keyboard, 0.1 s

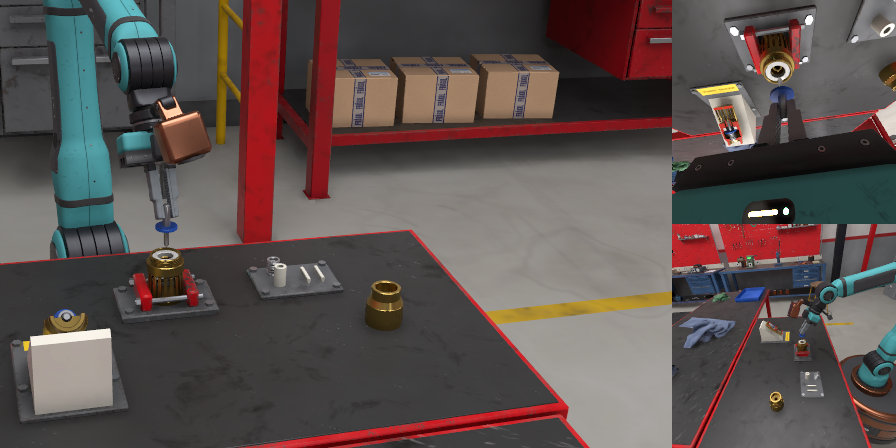R -213 703 1550, 21 87 -44, 91 0 42, 11. Camera 865, 3 42 91, 100 -6 0

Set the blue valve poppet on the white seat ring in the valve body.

> x3
